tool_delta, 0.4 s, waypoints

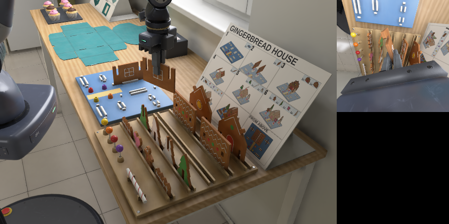R -25 437 861, 0 100 -1, 65 0 76, 7. Base. Camera 620, 0 57 83, 100 -1 0

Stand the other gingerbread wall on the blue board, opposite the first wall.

R548521484500501465500 B500500500
